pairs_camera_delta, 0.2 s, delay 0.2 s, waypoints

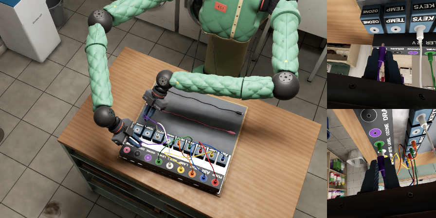R -111 152 1494, 62 58 52, 36 -81 46, 12. L -79 37 1599, -43 81 40, 72 57 -39, 12. Base. Camera 1541, -1 -50 -86

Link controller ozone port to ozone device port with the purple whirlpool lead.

R: position x=+30 y=+48 z=+44 rotation rx=-1.4 ry=+2.5 rz=-1.5 grip=-12 | L: position x=-44 y=+36 z=+26 rotation rx=-0.9 ry=-4.3 rz=+0.2 grip=-12 | base forward=+0 left=+0 turn_left=+0.0
